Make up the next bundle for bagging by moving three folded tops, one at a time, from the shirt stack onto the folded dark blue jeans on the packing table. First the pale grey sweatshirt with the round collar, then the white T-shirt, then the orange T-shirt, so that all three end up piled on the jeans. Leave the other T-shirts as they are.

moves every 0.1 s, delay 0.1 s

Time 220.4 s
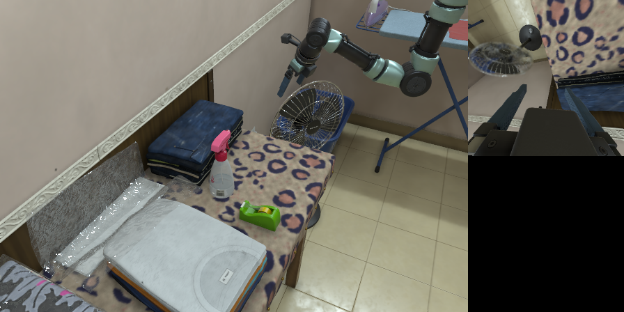C539 R543659534481590540427515434080e624631498

hold
R498501493498502501500
R495502481495504503500
R491503468493506504500
R488503459490509506500
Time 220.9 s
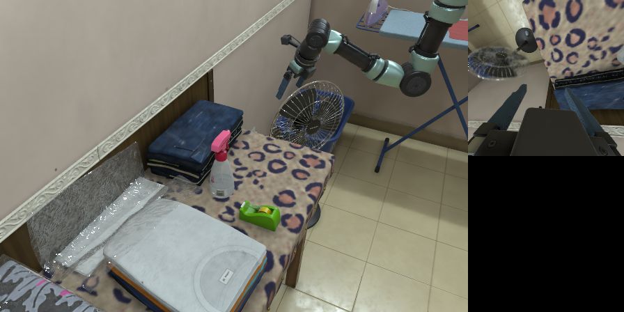C539 R541660528480591537423509436080e623631498

R486503452488511506500
R484504447487512506500
R484504446486512506500
R484504445485512506500
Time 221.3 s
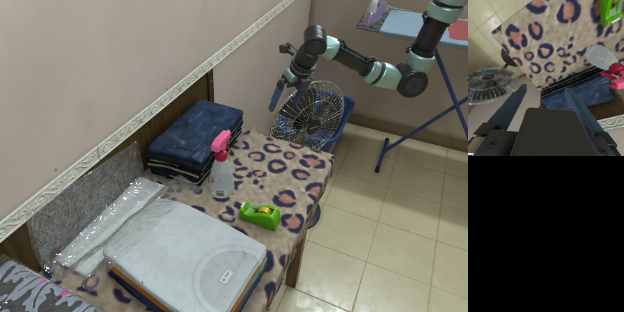C539 R535661506477594524414491450080e620630496

R484504444485513505500
R484504444485513504500
R484504445485513503500
R484503445485513503500
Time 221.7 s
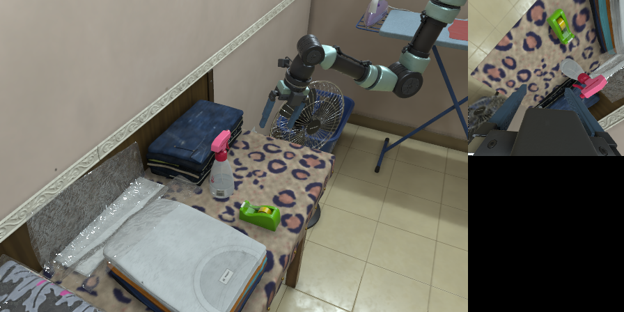C539 R528663481473596507407476472080e614629493

R484503445485512503500
R484503445485512502500
R484503445484513501500
R484503445484513500500
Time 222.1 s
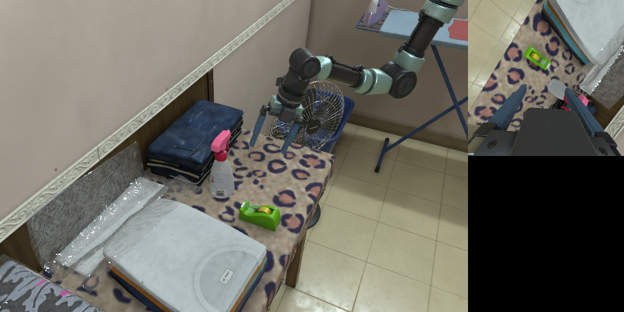C539 R520665457470595491405470497080e608627489

R485503445484512500500
R485502445484512499500
R484502445484512498500
R484502445484512498500
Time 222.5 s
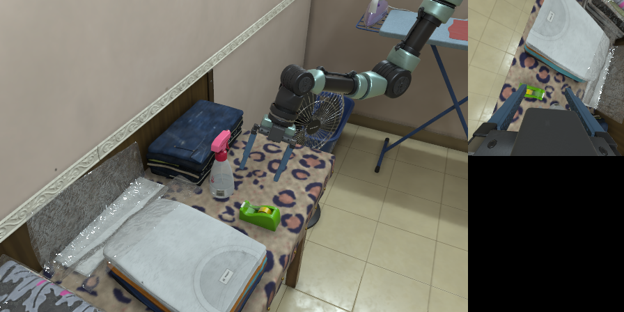C539 R513666432468591475406473522080e601623482

R484502446484512497500
R484502446484511497500
R485502448485510497500
R486502452486510496500
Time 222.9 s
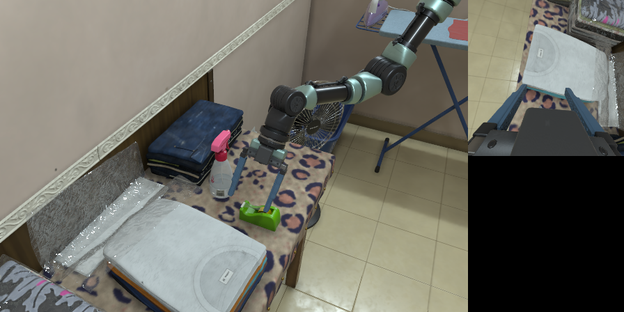C539 R506667407467585459411486543080e593616473

R487501459488508496500
R489501468490506497500
R493501480493504499500
R497500493
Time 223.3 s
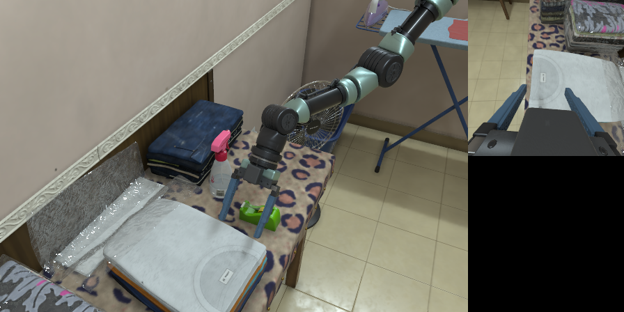C539 R501668391467579449416499554080e585606464

hold
R500500501500500500500
hold
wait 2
Re501504499
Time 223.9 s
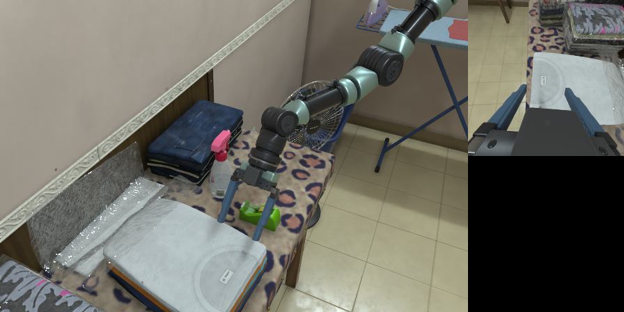C539 R501668390466579448417500555080e585605464

Re502507499
Re501509500
Re501510500
R500499500e501512500
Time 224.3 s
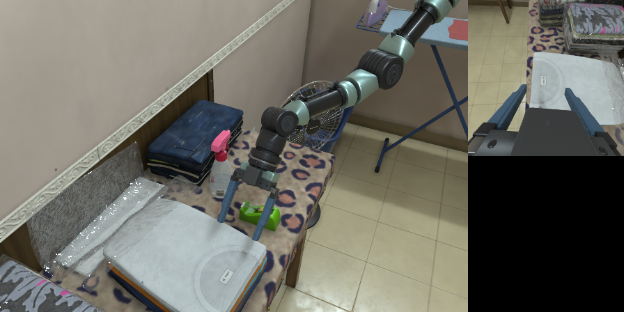C539 R501668390466579449416500555080e585608463

Re501513500
Re500515500
Re500516500
Re500516500
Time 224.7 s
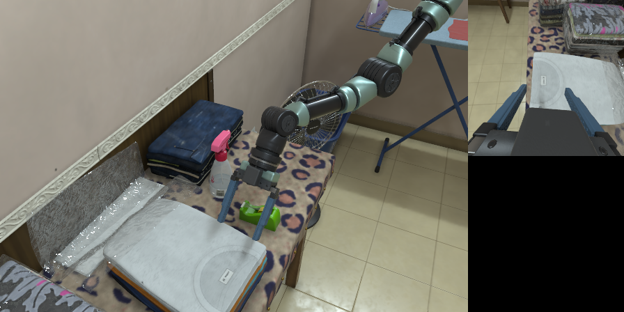C539 R501668390466579449416500555080e586613464

Re500516499
Re499517499
Re499518499
Re498518499
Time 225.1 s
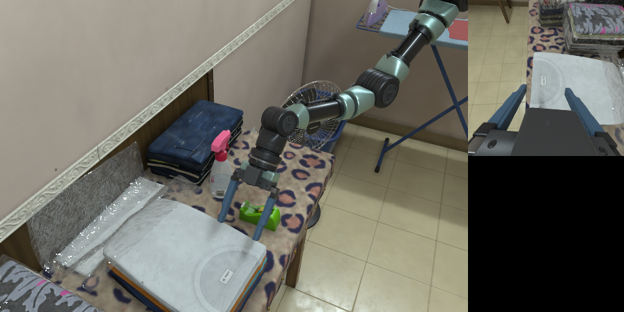C539 R501668390466579449416500555080e586621463

Re498517498
Re498516498
Re498516498
Re497515498
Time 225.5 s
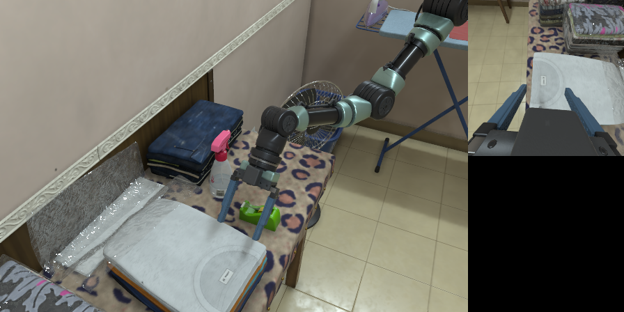C539 R501667390466579448417500555080e585629463

Re497514498
Re497514498
Re496514497
Re496514497
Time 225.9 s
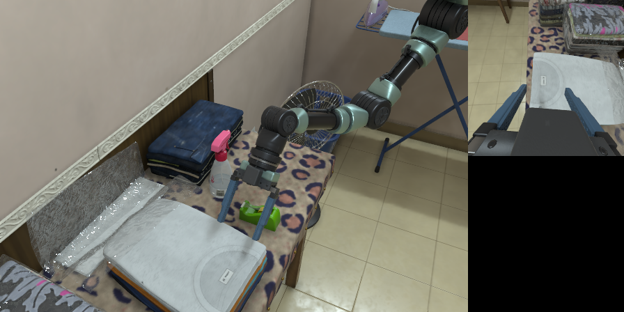C539 R501668390466579449417500555080e584636462

Re496514497
Re496513497
Re496512497
Re496512497
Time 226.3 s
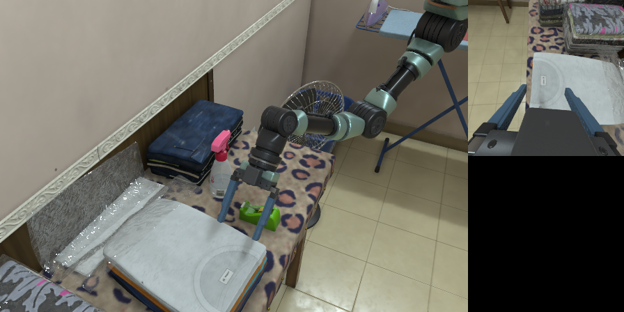C539 R501668390466579449417500555080e583642461

Re496512497
Re496512497
Re495511497
Re495511497
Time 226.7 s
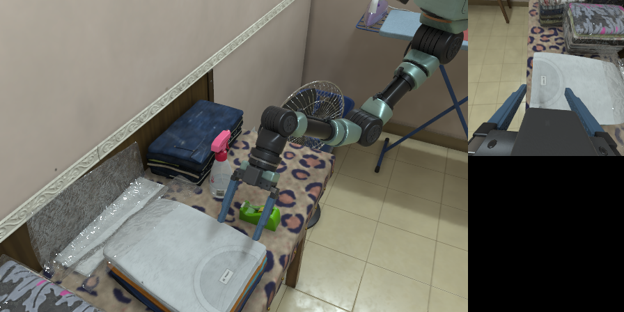C539 R501668390466579449417500555080e581647460

Re495511496
Re495511496
Re496509497
R500500500e497506498
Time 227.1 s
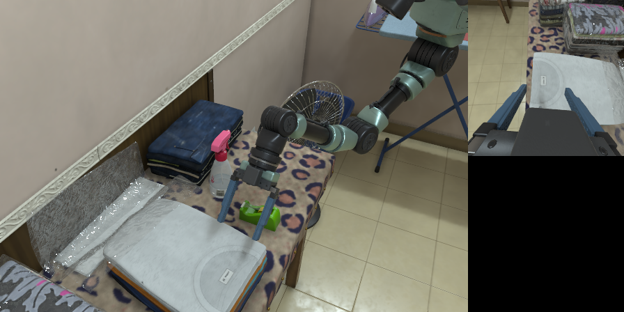C539 R501668390466579449416500555080e579652458

R500501500e498505498
Re498505498
hold
Re498502499
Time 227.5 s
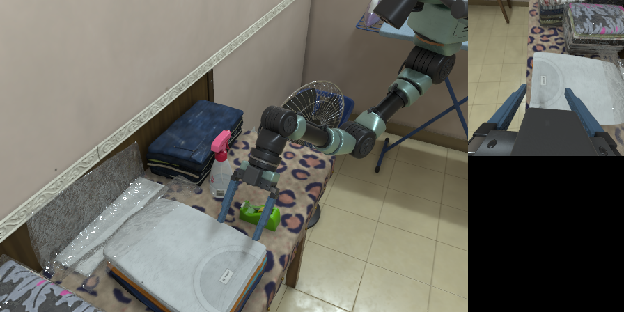C539 R501668390466579449416500555080e578655457

hold
hold
hold
R500501500
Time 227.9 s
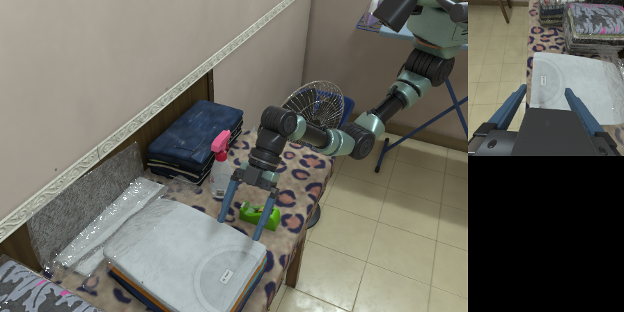C539 R501668390466579449416500555080e578656457

hold
hold
R497509495
R494519490500499500500
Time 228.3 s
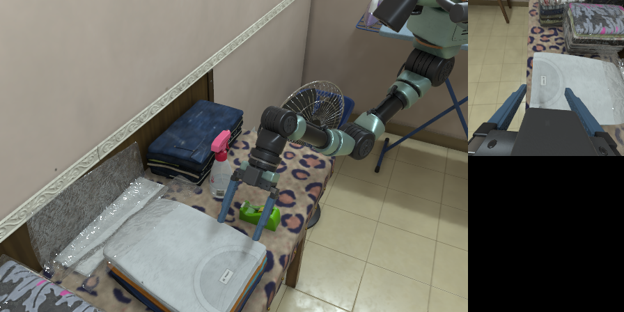C539 R501668390466579448417500555080e578656457

R492527486
R490530484500499500500
R490530484
R491528486500499500500
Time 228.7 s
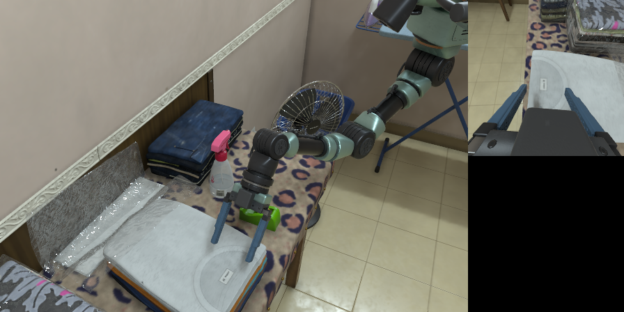C539 R497680383467579448416500554080e577654456

R494523489
R496519493
R497516495
R498516497
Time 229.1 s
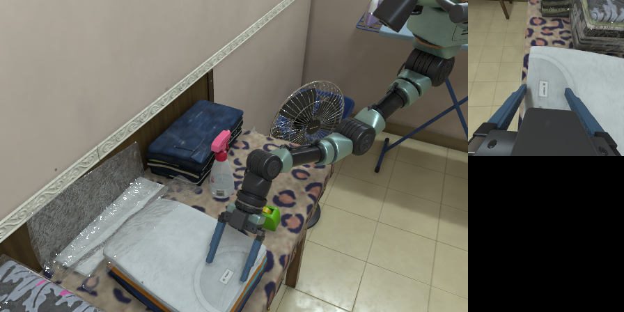C539 R495690379468579448415500553080e576650455

R499516499
R500516500
R500511500
hold
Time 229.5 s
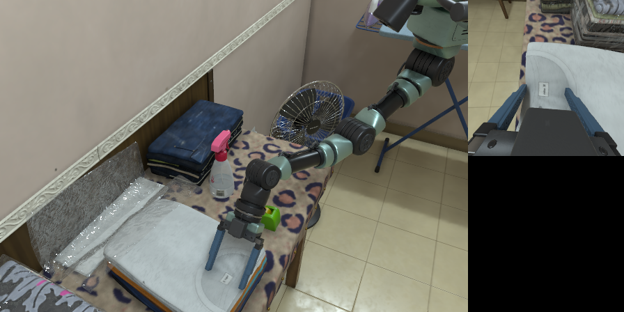C539 R494696378467579448415500553080e576650455

hold
R501504501500499499490
R501505501500499499490
R501505500500500499490
R502505500501500499490
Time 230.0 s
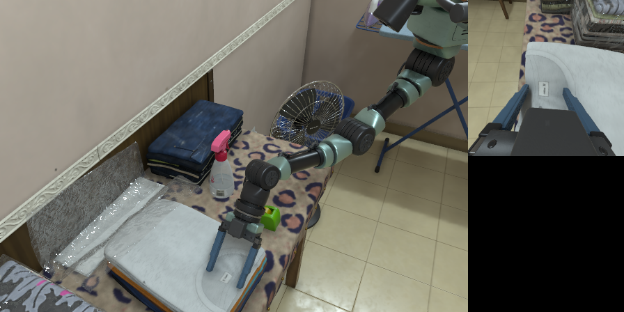C539 R494696378467578447415500553071e576651455

hold
hold
R502505500500500499490
R502505500500500499490
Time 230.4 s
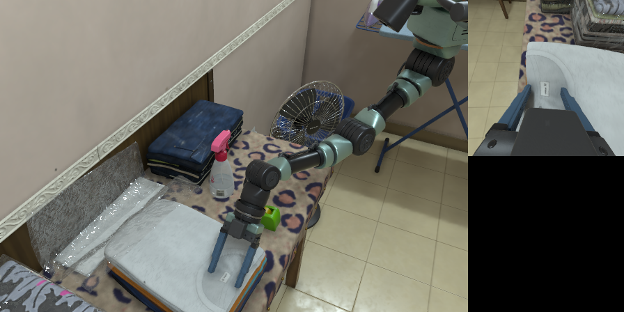C539 R494696378467578448415499553062e576651455

R502505500501500498492
R502505500
hold
R502505500500500499500
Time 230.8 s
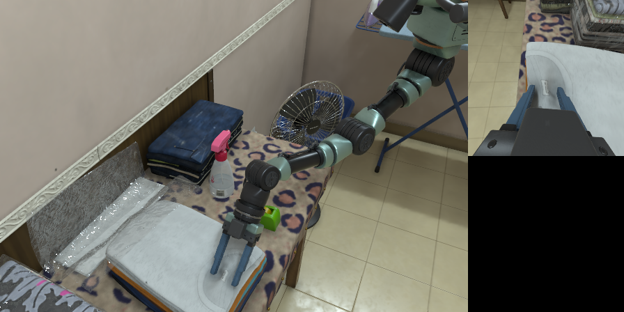C539 R494696378467579448415499553046e576650455

R502505500500500499490
R502506499500500499490
R503506499501499499490
R503505499501499498490
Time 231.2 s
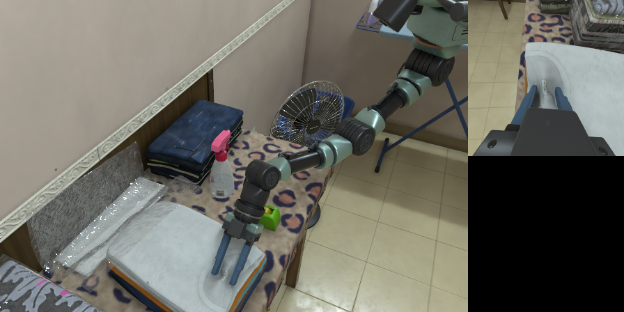C539 R493696379466578447415499553038e576651455

R503505499
hold
hold
hold
R500501500500500500503
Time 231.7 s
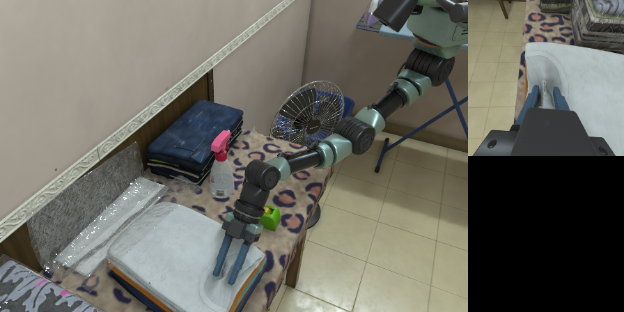C539 R493696378467578448415499553030e576650455

hold
hold
hold
hold
R502507499501500498490
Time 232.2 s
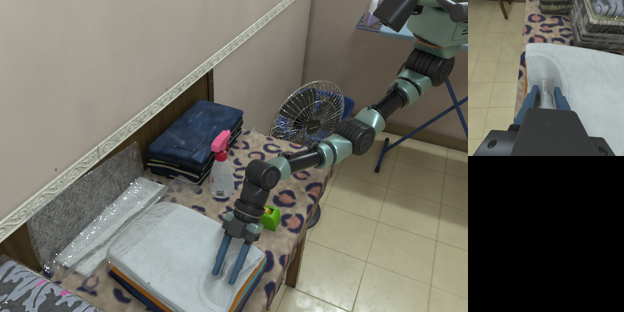C539 R493696378466578447415499553033e576651455

R504511499501500498490
R504510500500500498490
R504509499501499498490
R504507499501499498490
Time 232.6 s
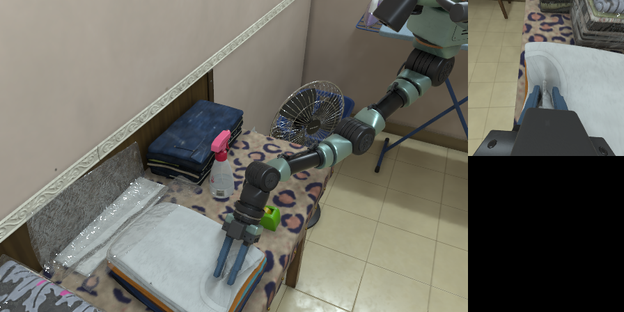C539 R493697378467578447415500553026e576650455

R504506500501500498490
R504506500501500498490
R505507499501499498491
R505507499501499498491
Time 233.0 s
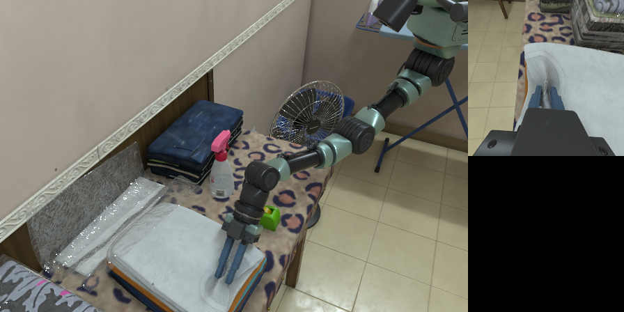C539 R493697378467578448415499553018e576650455

R504507500501500498492
R504507500501500498492
R504507500501500498493
R504505500
R503494501
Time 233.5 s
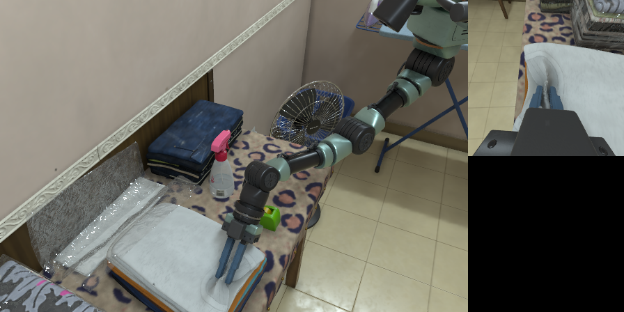C539 R493697378467578448415500553015e576650455

R501481502
R499467504501501499500
R497455506500502500500
R495448507500503500500
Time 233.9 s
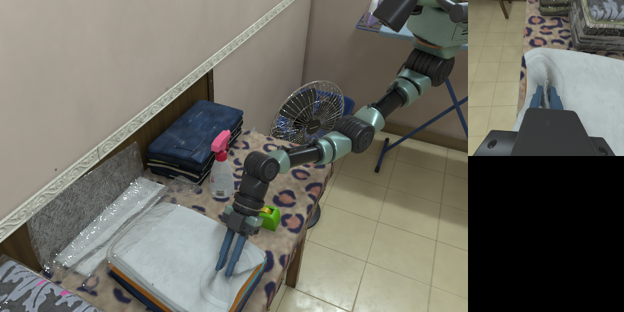C539 R493689379467579449416500554014e575648455

R495448509500503500500
R496449510499504500500
R496450512499505500500
R495450514500506501500
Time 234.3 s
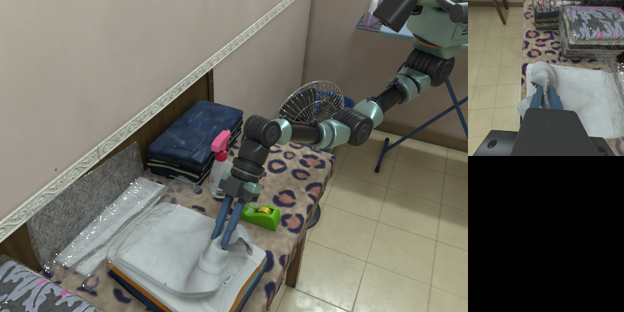C539 R491666383465579450418501558014e573642455

R496450515500507501500
R496451515499507501500
R496451516499506501500
R496451516500506500500
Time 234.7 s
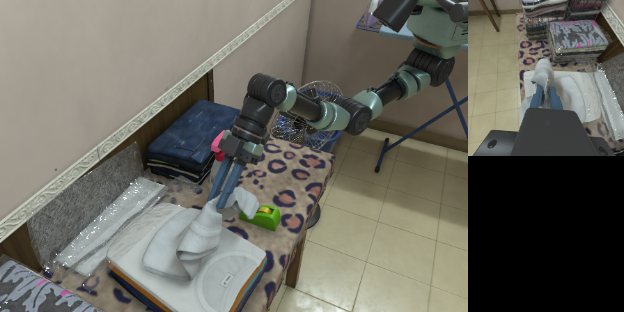C539 R489644390459578452424500565014e570633455

R496451515500507500500
R496455514499507501500
R497462513499506501500
R498478508
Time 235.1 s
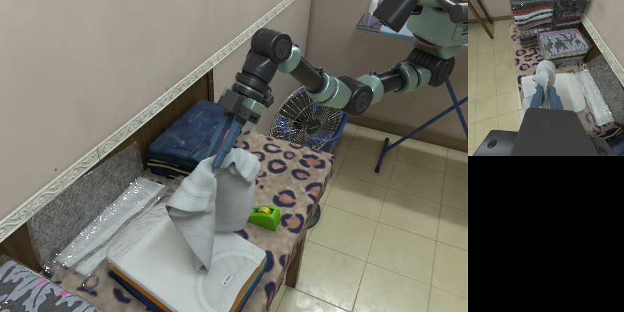C539 R488623396455577456431501572014e568619456

R500492502
hold
hold
hold
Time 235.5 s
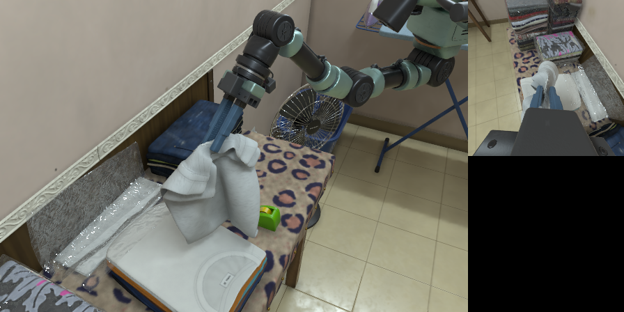C539 R487618398453577457433501574014e568615456

hold
R500500500
hold
hold
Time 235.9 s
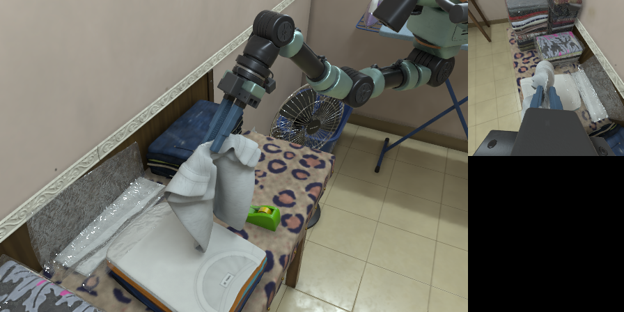C539 R487618398453577457433500574014e568615456

hold
hold
hold
hold
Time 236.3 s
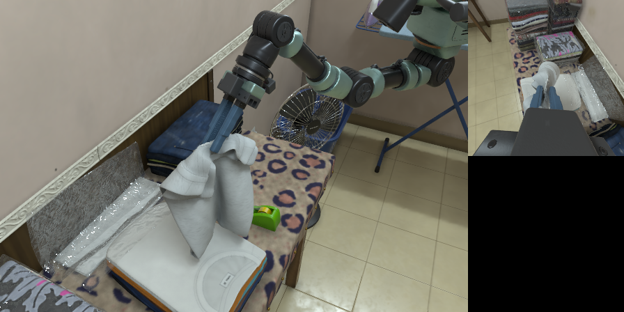C539 R487618398453577457433501574014e568615456

hold
hold
hold
hold
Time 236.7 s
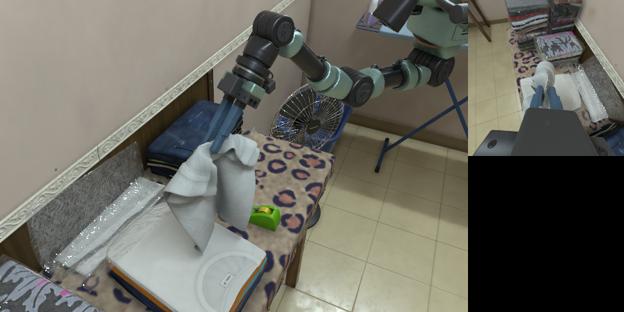C539 R487618398453577457433501574014e568615456

hold
hold
hold
hold
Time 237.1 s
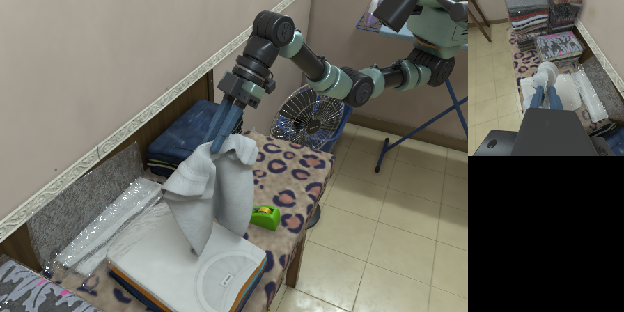C539 R487618398453577457433501574014e568615456

hold
hold
hold
hold
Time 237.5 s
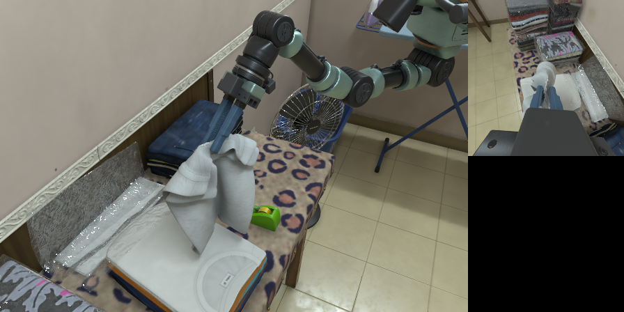C539 R487618398453577457433501574014e568615456

hold
hold
hold
hold
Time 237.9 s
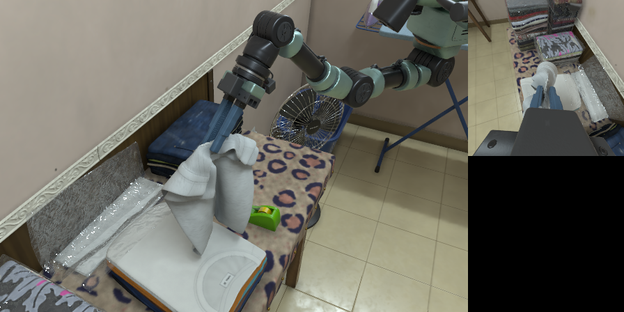C539 R487618398453577457433501574014e568615456

hold
hold
hold
hold
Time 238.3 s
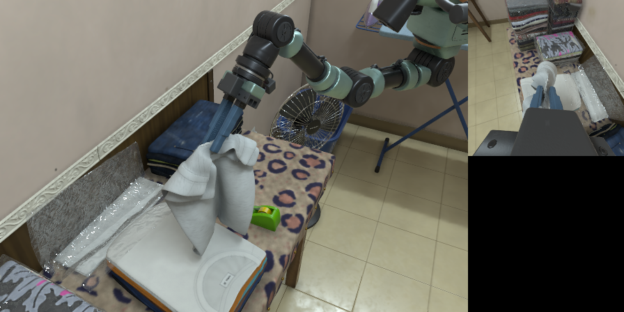C539 R487618398453577457433501574014e568615456

hold
hold
hold
hold
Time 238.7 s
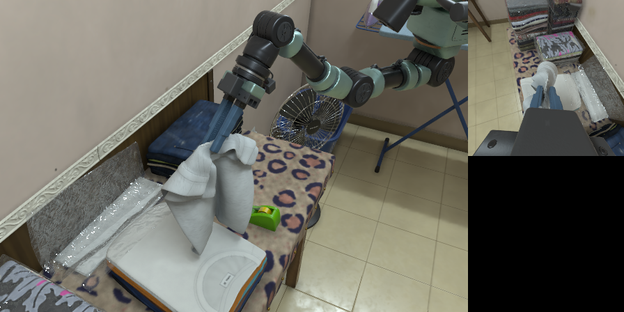C539 R487618398453577457433501574014e568615456

hold
hold
hold
hold
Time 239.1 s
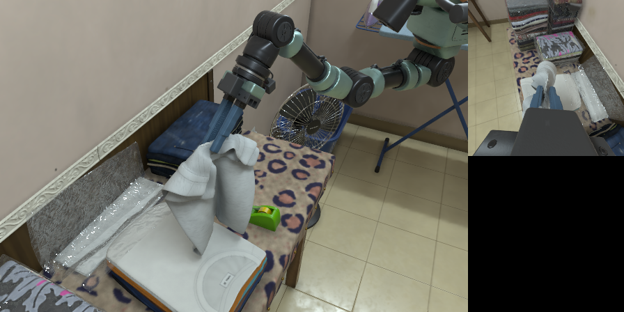C539 R487618398453577457433501574014e568615456

hold
hold
hold
hold
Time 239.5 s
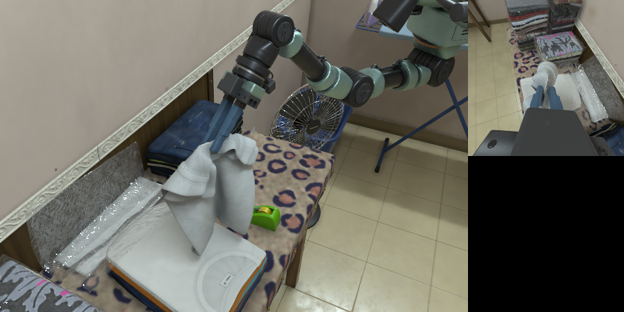C539 R487618398453577457433501574014e568615456

hold
hold
hold
hold
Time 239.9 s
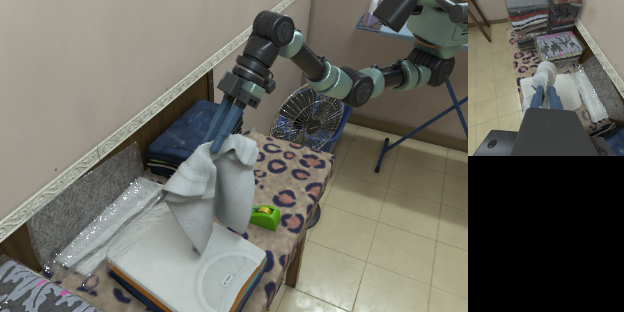C539 R487618398453577457433501574014e568615456

hold
hold
hold
hold
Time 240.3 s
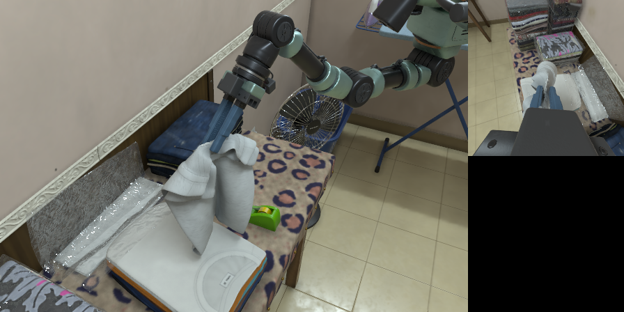C539 R487618398453577457433501574014e568615456

hold
hold
hold
hold
